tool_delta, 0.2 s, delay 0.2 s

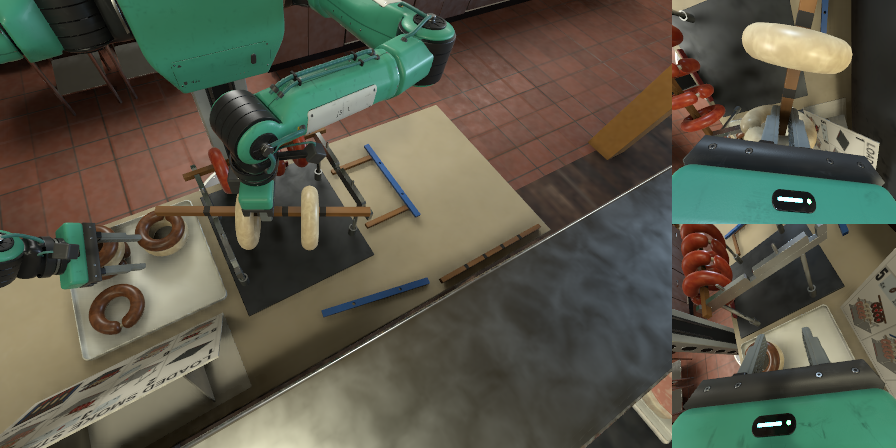R -366 647 268, 60 70 38, 28 26 -92, 50. L -90 526 308, 1 100 0, 4 0 -100, 13. Base. Camera 864, 6 88 48, 100 -7 0

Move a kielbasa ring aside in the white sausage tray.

R384473461494439503500 L500500498500500500487 B500500500
